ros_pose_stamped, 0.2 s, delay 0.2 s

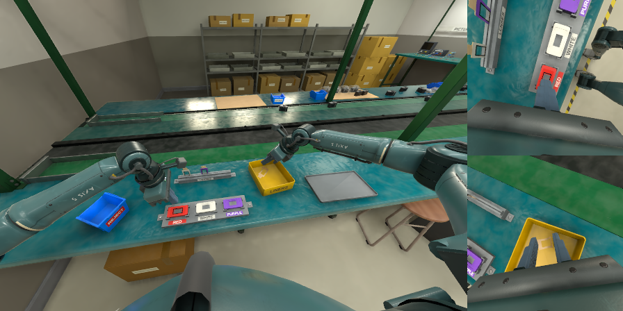R 587 -248 81, 42 35 -84, 63 -77 -1, 30. L 444 125 90, 8 -19 -98, -100 -5 -7, 0. Base. Head -10 40. Camera 113 -15 533, 75 -14 -64, -18 -98 0
right_pose: {position: {x: 0.5870, y: -0.2484, z: 0.0807}, orientation: {x: -0.903, y: -0.321, z: -0.267, w: 0.099}}
right_gripper: {position: 0.0304}
left_pose: {position: {x: 0.4442, y: 0.1255, z: 0.0899}, orientation: {x: 0.718, y: -0.688, z: 0.094, w: 0.042}}
left_gripper: {position: 0.0000}
base: {forward: 0.0000, left: 0.0000, turn_left: 0.000}
head: {pan: -0.181, tilt: 0.699}

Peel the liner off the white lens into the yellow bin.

right_pose: {position: {x: 0.5882, y: -0.1875, z: 0.1116}, orientation: {x: -0.863, y: -0.407, z: -0.276, w: 0.113}}
left_pose: {position: {x: 0.4439, y: 0.1261, z: 0.1043}, orientation: {x: 0.729, y: -0.638, z: 0.221, w: 0.111}}
left_gripper: {position: 0.0001}
base: {forward: -0.0002, left: -0.0002, turn_left: 0.000}
